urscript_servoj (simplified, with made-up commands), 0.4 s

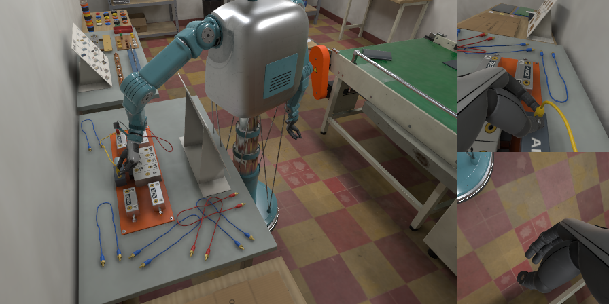R joints -14 15 -3 33 1 -24 2, -21 -415 603, -68 -22 -70, 73 -11 -67, 25, tips 15 27 124, 21 67 125, 4 67 126. L joints -14 70 -42 88 -144 84 52, 78 647 878, 9 74 -66, 99 0 13, 2, tips 12 -34 124, 16 -57 125, 7 -45 63. Torso joints 469. Base. Camera -898 860 1795, 58 -47 -67, -62 -78 2
right: servoj([-0.2465, 0.2623, -0.0502, 0.5807, 0.0128, -0.4104, 0.0349])
right: rq_move(189)
right: set_thumb([0.015, 0.027, 0.124])
right: set_index([0.021, 0.067, 0.125])
right: set_middle([0.004, 0.067, 0.126])
left: servoj([-0.2397, 1.2214, -0.7376, 1.5280, -2.5135, 1.4684, 0.9064])
left: rq_move(250)
left: set_thumb([0.012, -0.034, 0.124])
left: set_index([0.016, -0.057, 0.125])
left: set_middle([0.007, -0.045, 0.063])
set_torso([0.469])
set_base([0.000, 0.000, 0.0000])

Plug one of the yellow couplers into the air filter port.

right: servoj([-0.2491, 0.2619, -0.0495, 0.5861, 0.0103, -0.4135, 0.0371])
right: rq_move(188)
right: set_middle([0.004, 0.067, 0.125])
left: servoj([-0.2237, 1.1946, -0.7429, 1.4953, -2.5280, 1.4635, 0.8933])
left: rq_move(255)
left: set_thumb([0.015, -0.047, 0.121])
left: set_index([0.017, -0.046, 0.121])
